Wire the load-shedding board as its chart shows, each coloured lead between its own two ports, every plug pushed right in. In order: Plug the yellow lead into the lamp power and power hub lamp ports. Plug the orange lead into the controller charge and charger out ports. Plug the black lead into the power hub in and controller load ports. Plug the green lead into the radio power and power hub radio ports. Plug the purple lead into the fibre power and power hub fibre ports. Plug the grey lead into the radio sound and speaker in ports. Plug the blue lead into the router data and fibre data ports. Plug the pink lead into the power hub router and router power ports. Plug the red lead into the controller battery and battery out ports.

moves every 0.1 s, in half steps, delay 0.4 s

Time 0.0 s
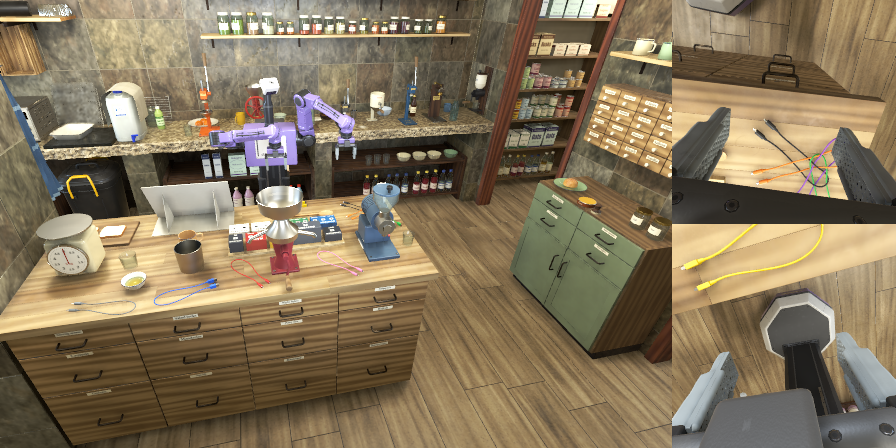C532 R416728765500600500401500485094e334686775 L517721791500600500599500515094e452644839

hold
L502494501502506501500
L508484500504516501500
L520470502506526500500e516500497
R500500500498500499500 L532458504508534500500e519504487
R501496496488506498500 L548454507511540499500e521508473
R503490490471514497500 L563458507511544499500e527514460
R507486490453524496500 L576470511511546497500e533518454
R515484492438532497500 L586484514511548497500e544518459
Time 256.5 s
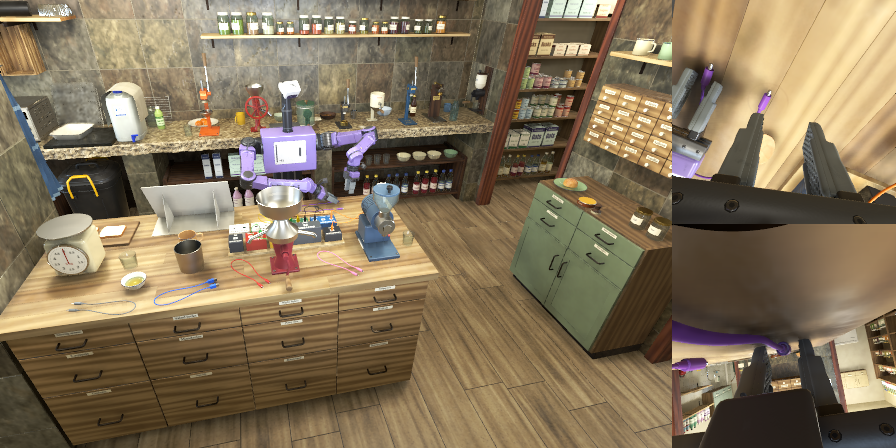C532 R505778763583555514483500599028e377736745 L522750739489599494549501413038e555693822

hold
hold
R500494500 L487508490506506494500
R500480500 L471516478513514485500
R500458500 L454530467521522473500
R494442505 L444540459526526464500
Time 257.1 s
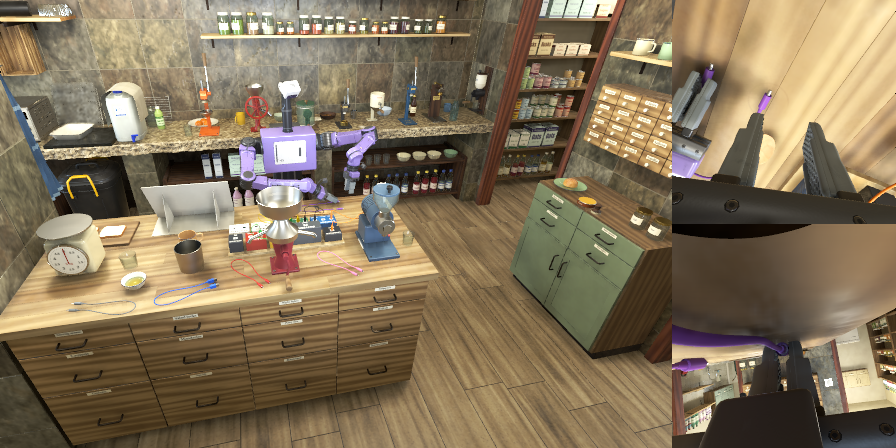C532 R505778763583554514484500599010e377737745 L522750739489599494549501413038e555693822

R480446529499500504500 L438550464527526454500
R466460556500502508500 L438552470525526447500e396480375
R454476574498502514500 L443550487523524438500e388484388
R450484574498504514500 L450542499519522433500
R452486560498504514500 L459530519512520428500
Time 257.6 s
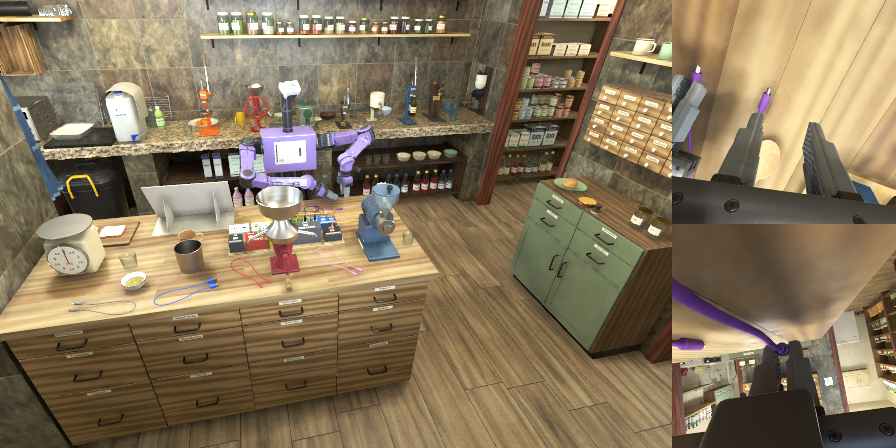C532 R505772764583555513484500599010e377734744 L515755734504600507539505408038e548688809

R460488546498504512500 L465518531504518432500
R475490528499502510500 L470516535502514448500
L475522532499508468500
L481526521e472508483
L486526510
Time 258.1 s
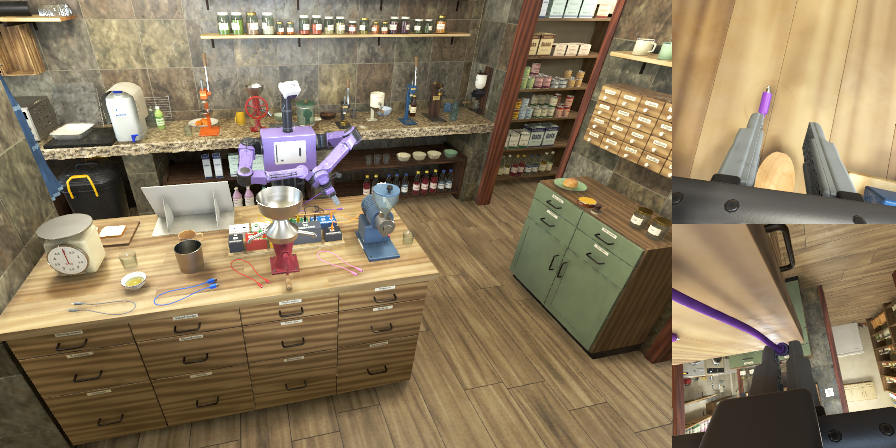C532 R496767777578561511486500599010e374730743 L504764733548586517526505404038e526684786

L492518504
L496510501
L497504501
hold
hold
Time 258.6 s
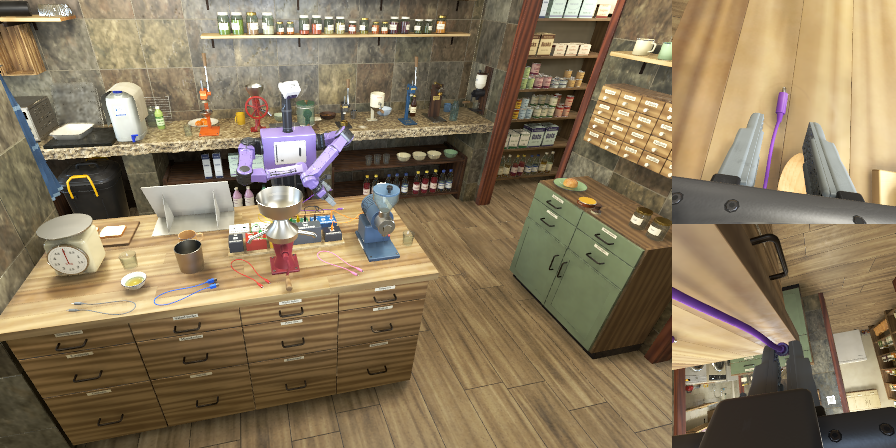C532 R494766779576564510487500599010e374728742 L500768738564575514522500402038e514682781

hold
L516510503502502492490
L529518507503502484500
L539526510504502480500
L539526510503502482500
L534524511502502486500
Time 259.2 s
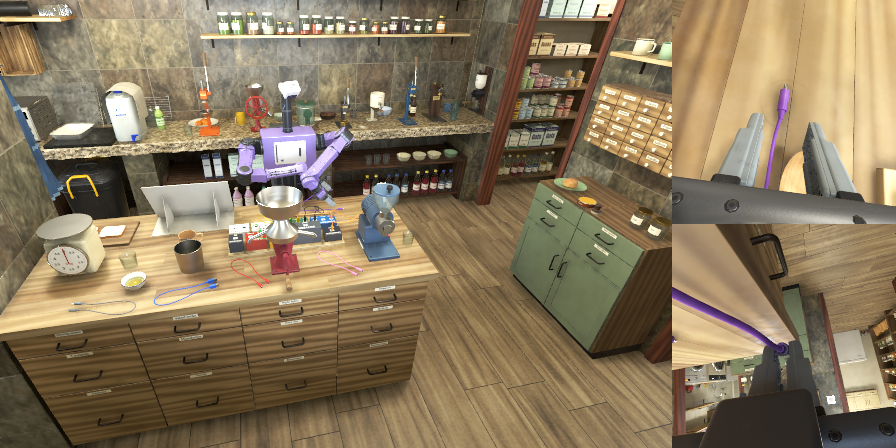C532 R494766779576564510487500599010e374728742 L500769738564576514522500402038e514683780

L531522510501502490500
L523520507e508516496
L517520505501500496500e509518497
L513520504
L510518503
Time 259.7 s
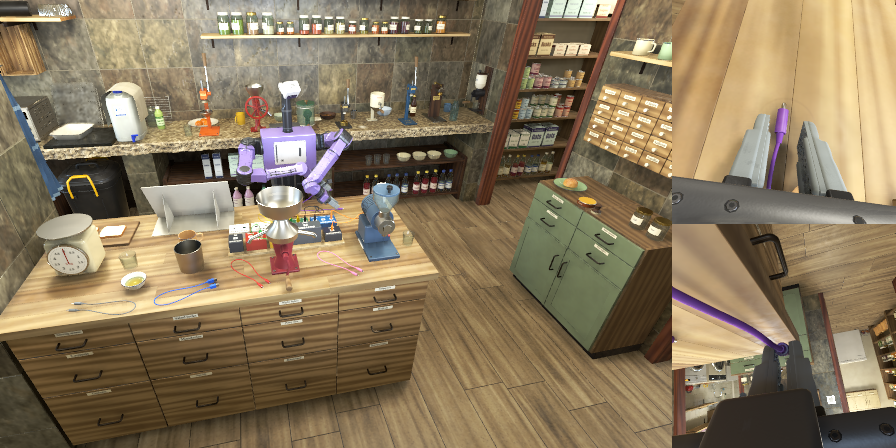C532 R494766779576564510487500599010e374728742 L507774740572567515520500402028e512685779

L506512502
hold
L502504501500500500472
R500500500
hold
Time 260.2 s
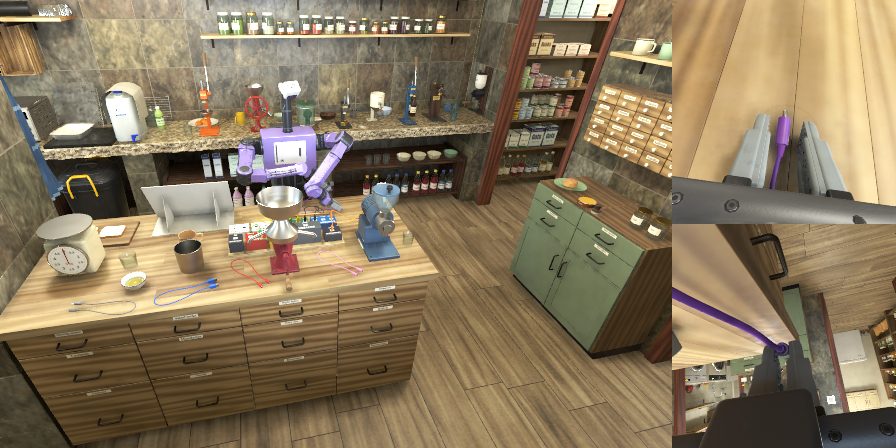C532 R494766779576564510487500599010e374728742 L510778741574565515520500402028e514688778

hold
L502504501
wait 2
R493500496486490506500 L502494501
R483498493471480512500 L502480501
R465496485459470519500 L505456504
R449492476452466521500e490418493 L505434510499498504500
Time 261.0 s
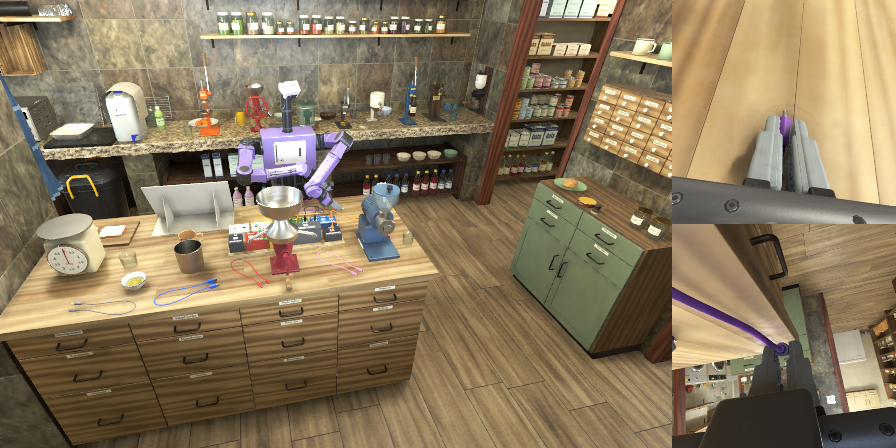C532 R494766779576564510487500599010e374728742 L510778740574565515520500402011e514688778

R433490466449464522500 L503426516497490518500e546450546
R425486460450464524500 L498428518491482535500
R420488454452464525500 L486436512486474550500
R421486450454464526500 L472440502482472559500
R420488448459466525500 L455440488479470560500
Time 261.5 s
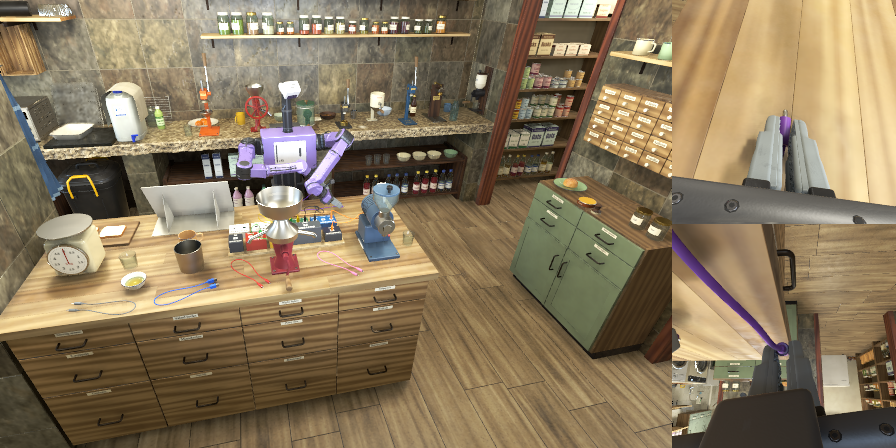C532 R489766777569572507473517595010e374718741 L511773741574566515520500402011e515684780

R417488443461468524500 L443440480478470558500e555496553
R417488438463468524500 L435438473476470555500e545500543
R418488435463470524500 L432438470475472553500e539504537
R418488433465470525500 L431438466474474550500e532502533
R419490431466472523500 L429438465472474548500e526502529
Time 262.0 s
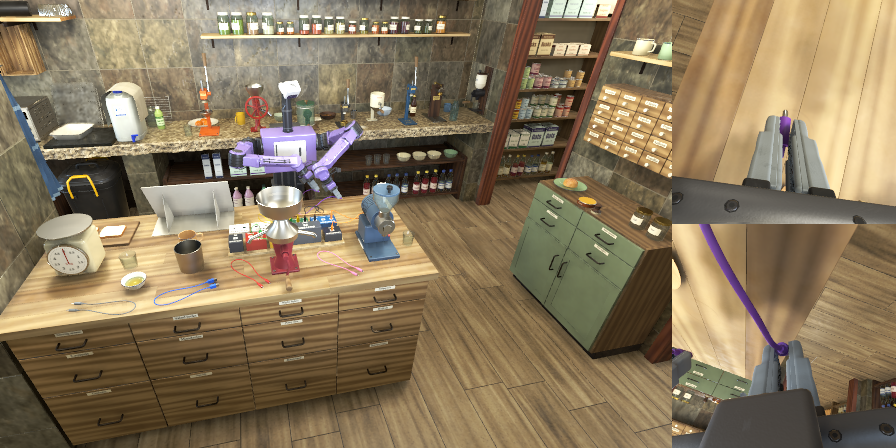C532 R474763768556583497446540574010e365701741 L508760743546587517536500407011e529677793

R418490428468472523500 L426438462471474545500e524504524
R415490423469472524500 L423438459470474543500
R414490419469472526500 L421440457468476542500
R415492417469472526500 L420442454466476542500
R416492413469474526500 L424444455465476539500
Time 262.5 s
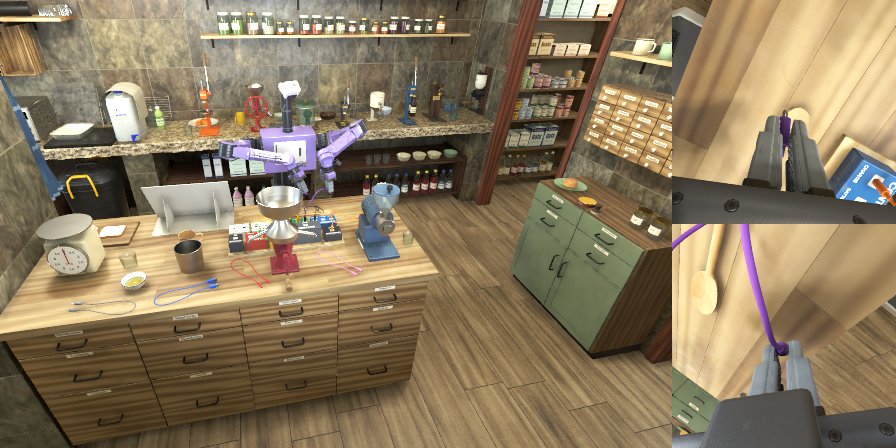C532 R457761755544588486426545549010e353690745 L494747737508599506553500415011e536677801

R417492411471474526500 L427446458465476537500e511506512
R416492407471474526500 L436454463466478534500
R415494404473474527500 L447464469470480530500
R416494398472474529500 L465476479476484524500
R419496397472476529500 L478486489483490516500
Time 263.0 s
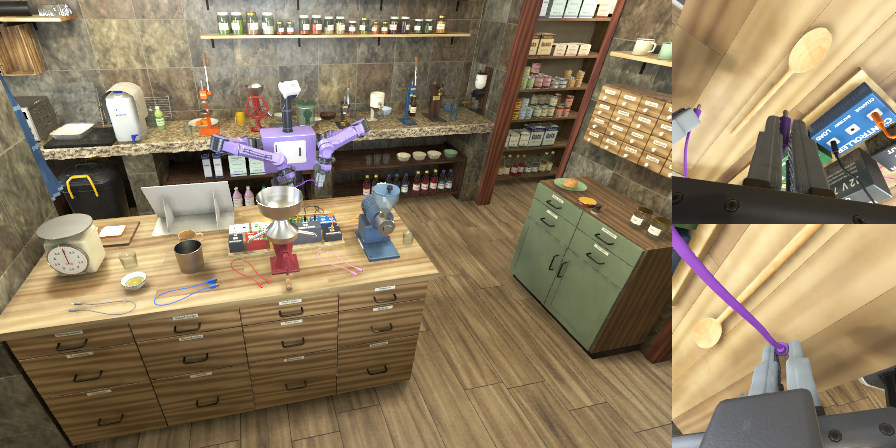C532 R440759739534591474411540523010e341684752 L478735728480596483567500426011e539677804

R423498392471476531500 L491494495489494509500
R426500387471476531500
R434502381472476529500
R445504374475478528500
R460506366481484521500
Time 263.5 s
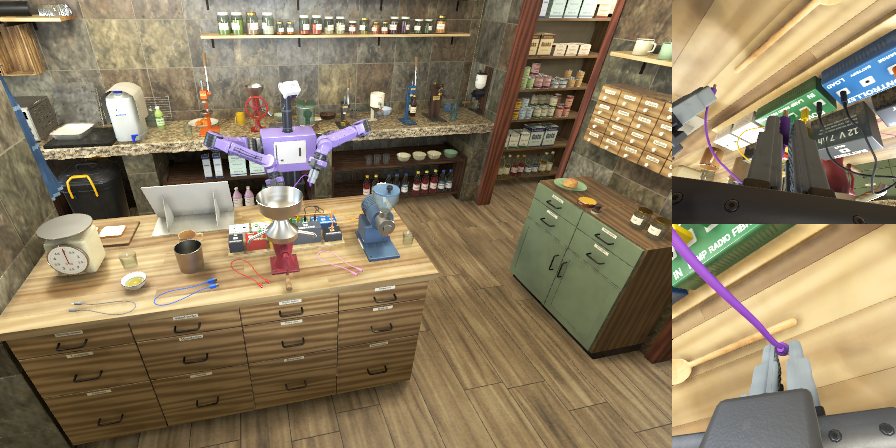C532 R423758720523590462403524499010e332682757 L468728722466586461576501435011e542678807

R475508364
R489506379494496506500 L500500500
R499504403
R505500430
R507500452
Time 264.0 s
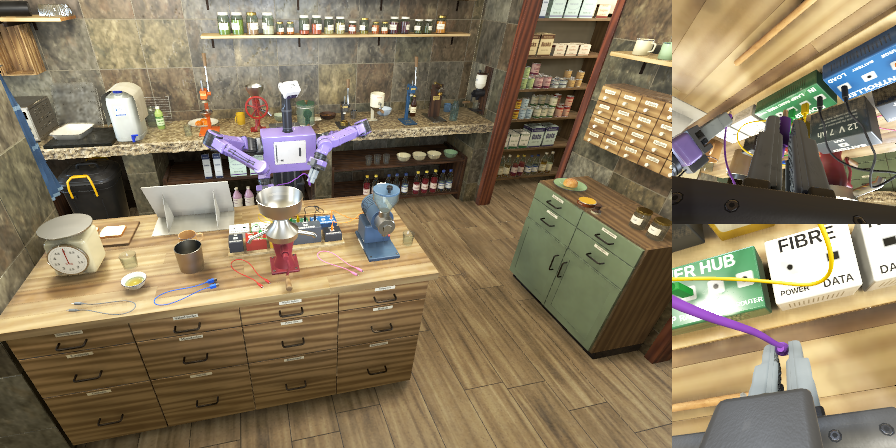C532 R411758699514585450402505482010e333682758 L468727722465584458577501436011e542678808

R505500472
hold
hold
hold
hold
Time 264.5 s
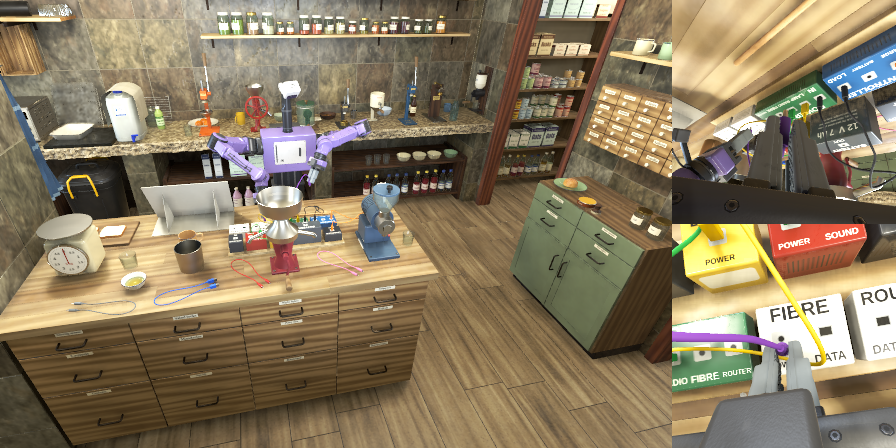C532 R409759677511584447402500479010e340684752 L468727722465584459577501436011e542678807

hold
hold
hold
R503502499
R504506499
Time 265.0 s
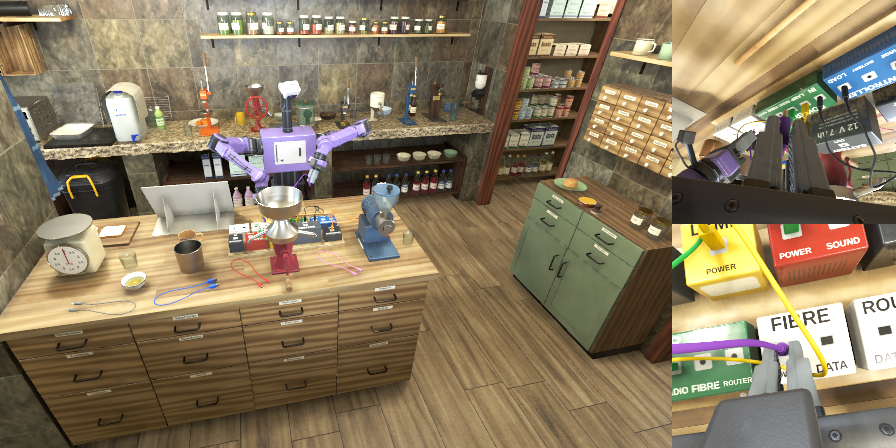C532 R410759675511584447402500479010e340685752 L468727722465584459577501436011e542678807

R507508498e502510494
R505508497
R503508497
R501510498
R500512500
R500512500
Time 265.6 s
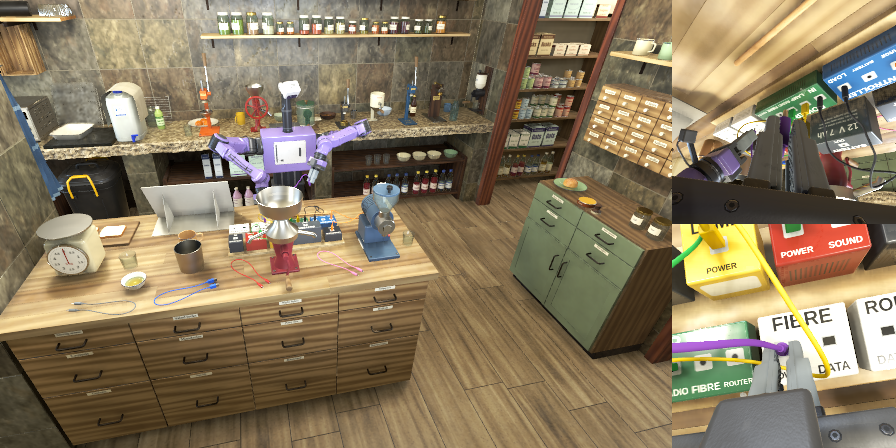C532 R410760675511584447402500479010e341685751 L468727722465584459577501436011e542678807

R500514500
R500514500
R500516500
R500520500
R500522500
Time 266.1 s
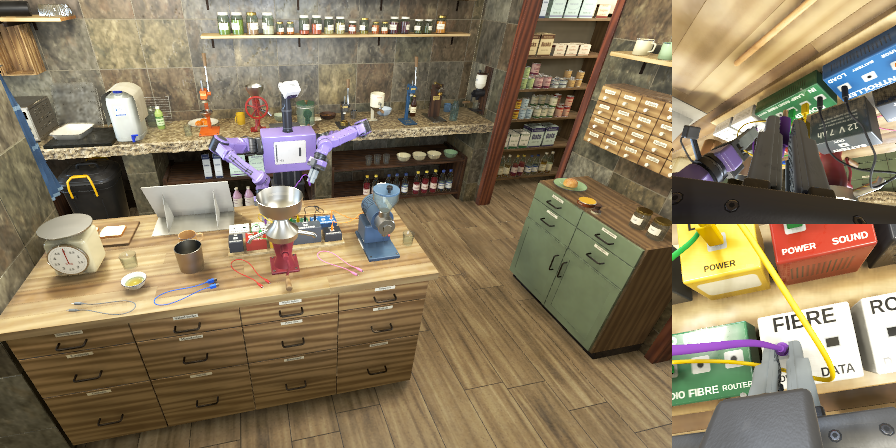C532 R411762675511584447402500479010e341687751 L468727722465584459577501436011e542678807

R500526500
R500528500
R500530500
R501502498500500500500
R500502500502500501500
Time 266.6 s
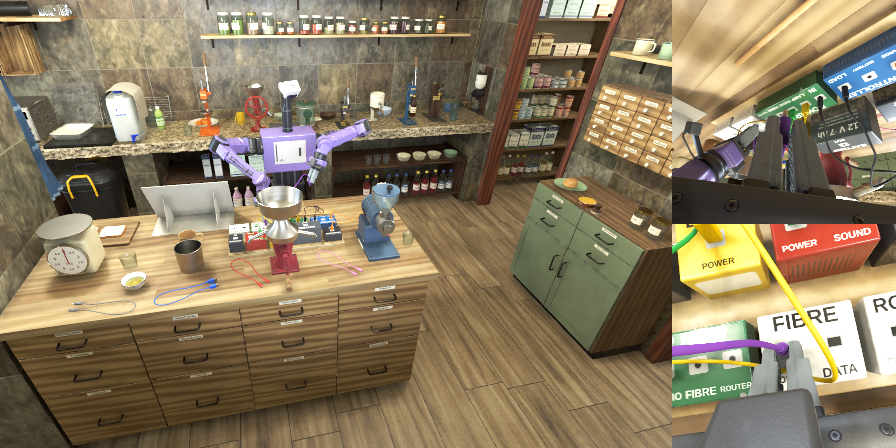C532 R411763675512583446402500479010e342687750 L468727722465584458577501436011e542678807

hold
hold
hold
hold
hold
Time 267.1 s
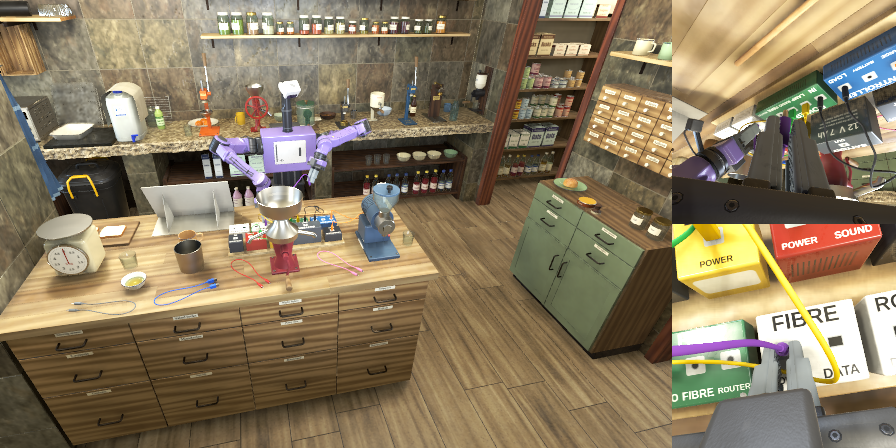C532 R411765675512583445402500479010e342688750 L468727722465584458577501436011e542678807

R500502500502500501516
hold
hold
R499498504 L492504498500496500500
R500494508 L483506493497492501500
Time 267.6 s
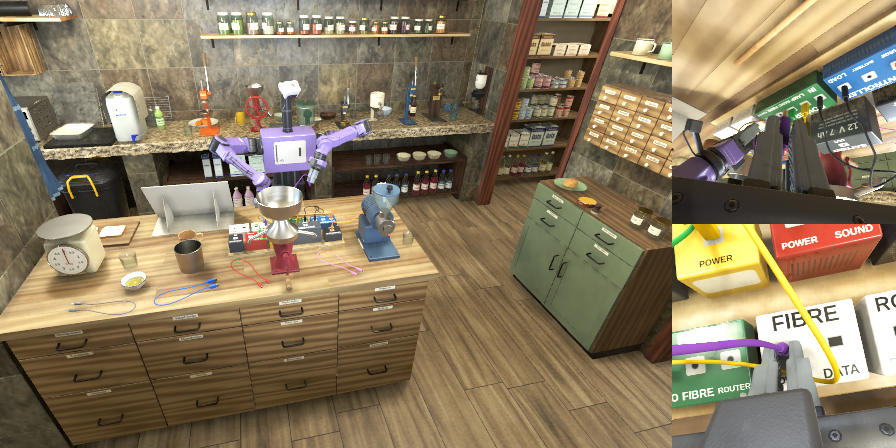C532 R411765675511583446402500479010e342687750 L468727722465584459577501436011e542678807

R497490510 L473510487495488503500
R496486511 L469510486495488503500
R493476521 L452518472493484502500
R491460535 L433526454492478504500e439476447
R483440553 L419536431491476503500
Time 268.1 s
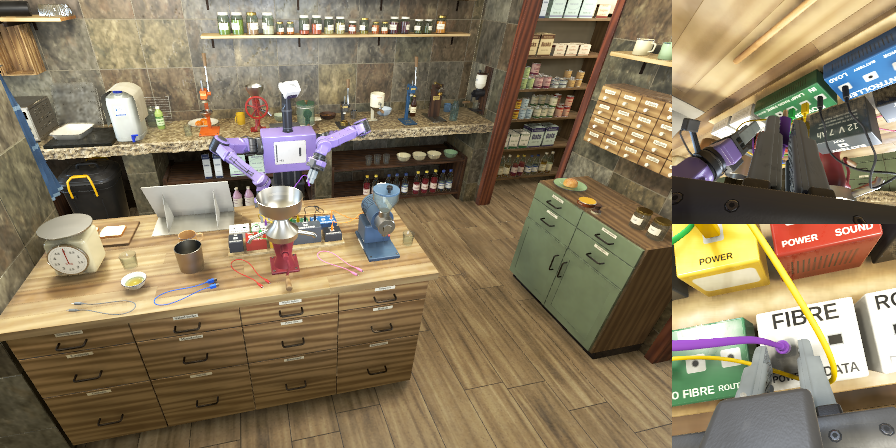C532 R411764675511584446402500479026e342687750 L466728721466584457579501438011e541677807

R472422569 L412540414490474505500
R455422576503506499500 L413542402490476505500
R439434575504510499500 L420542395490476505500e389512419
R431452566504514501500 L430542388490478505500e390528424
R433464554506516502500 L438542382491478503500e393544427
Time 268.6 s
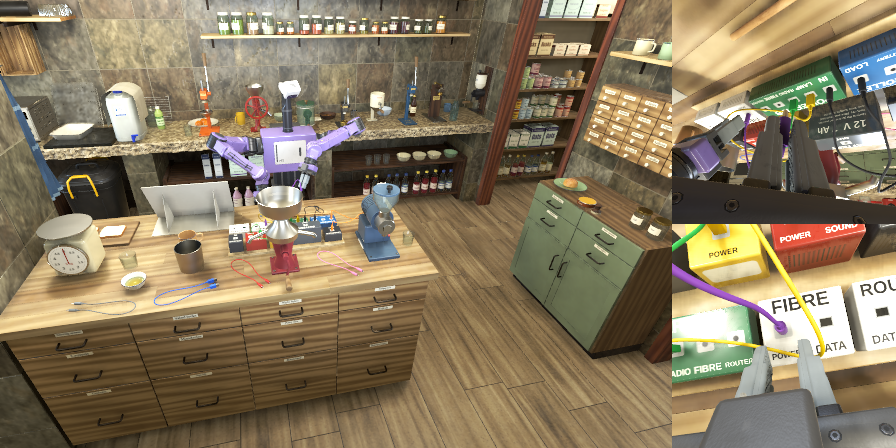C532 R410758680511584446402500479026e338684754 L456732714470582451585500448011e532673799

R448476538504514501500 L450550384491480503500e401558434
R466484523504512501500 L461560391491484501500
L474564414493490502500
R494496505 L487560441
L496550467
